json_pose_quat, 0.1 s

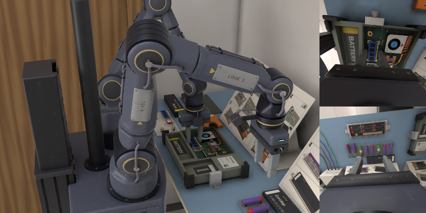R 375 -341 243, 0 0 -100, 0 100 0, 60. L 349 137 47, 0 0 -100, 100 0 0, 34. Base. Camera -84 -1099 845, 21 87 -45, 97 -25 -3
{"right": {"position": [0.375, -0.341, 0.243], "rotation": [0.001, -0.001, 1.000, 0.002], "gripper": 0.060}, "left": {"position": [0.349, 0.137, 0.047], "rotation": [0.002, 0.707, 0.707, 0.002], "gripper": 0.034}, "base": [0.000, 0.000, 0.000]}

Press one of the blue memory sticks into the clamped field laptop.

{"right": {"position": [0.375, -0.342, 0.243]}, "left": {"position": [0.347, 0.136, 0.049], "rotation": [0.000, 0.707, 0.707, -0.003], "gripper": 0.008}}
